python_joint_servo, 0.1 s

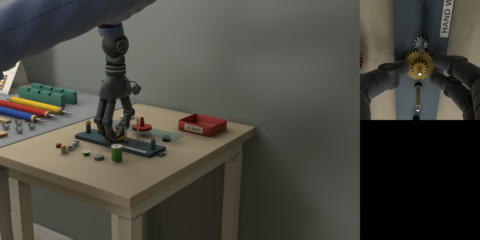R joints 119 29 -118 114 -68 18 -16, 689 -104 39, 0 0 -100, -99 -15 0, 30, tips 0 -27 176, 15 26 178, -15 26 178. Torso joints 549. Base. Camera -244 -1187 506, 72 64 -29, 67 -74 2
arm.servo_j([2.077, 0.507, -2.054, 1.996, -1.188, 0.307, -0.279])
arm.gripper.move(0.030)
arm.move_thumb(0.000, -0.027, 0.176)
arm.move_index(0.015, 0.026, 0.178)
arm.move_middle(-0.015, 0.026, 0.178)
torso.move(0.549)
base.move(0.000, 0.000, 0.000)

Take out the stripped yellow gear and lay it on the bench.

arm.servo_j([2.075, 0.507, -2.055, 1.995, -1.187, 0.308, -0.280])
arm.gripper.move(0.023)
arm.move_thumb(0.000, -0.023, 0.176)
arm.move_index(0.015, 0.022, 0.178)
arm.move_middle(-0.015, 0.021, 0.178)
